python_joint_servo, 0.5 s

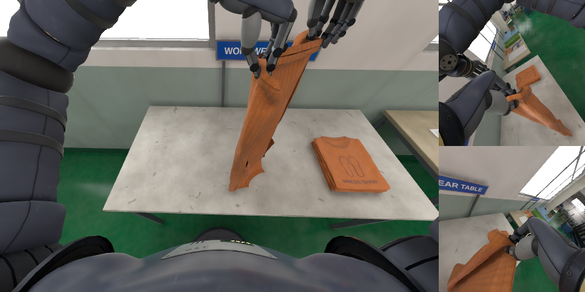R joints 144 27 -123 96 -91 102 -73, 545 -236 649, 11 -18 -98, 52 -83 21, 2, tips 16 34 125, 21 51 126, 4 52 126, -13 48 122, -28 49 109. L joints 100 20 -60 102 104 -71 6, 402 -86 648, 3 -20 -98, -11 97 -21, 0, tips 15 -35 124, 22 -49 125, 3 -49 127, -13 -48 122, -28 -90 109. Torso joints 892. Base. Head 0 55. Camera 123 1 793, 57 0 -82, 0 -100 0
right.servo_j([2.518, 0.476, -2.150, 1.682, -1.580, 1.772, -1.269])
right.gripper.move(0.002)
right.move_thumb(0.016, 0.034, 0.125)
right.move_index(0.021, 0.051, 0.126)
right.move_middle(0.004, 0.052, 0.126)
right.move_ring(-0.013, 0.048, 0.122)
right.move_little(-0.028, 0.049, 0.109)
left.servo_j([1.754, 0.353, -1.055, 1.785, 1.810, -1.236, 0.100])
left.gripper.move(0.000)
left.move_thumb(0.015, -0.035, 0.124)
left.move_index(0.022, -0.049, 0.125)
left.move_middle(0.003, -0.049, 0.127)
left.move_ring(-0.013, -0.048, 0.122)
left.move_little(-0.028, -0.090, 0.109)
torso.move(0.892)
base.move(0.000, 0.000, 0.000)
head.move(0.001, 0.961)

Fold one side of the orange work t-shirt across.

right.servo_j([2.394, 0.402, -2.160, 1.617, -1.599, 1.654, -1.248])
right.gripper.move(0.000)
right.move_thumb(0.017, 0.055, 0.118)
right.move_index(0.019, 0.040, 0.121)
right.move_middle(0.005, 0.045, 0.122)
left.servo_j([1.651, 0.442, -1.090, 1.807, 1.770, -1.237, 0.014])
left.move_thumb(0.017, -0.053, 0.118)
left.move_index(0.020, -0.039, 0.122)
left.move_middle(0.005, -0.042, 0.123)
left.move_ring(-0.013, -0.047, 0.121)
left.move_little(-0.027, -0.090, 0.109)
head.move(-0.001, 0.960)
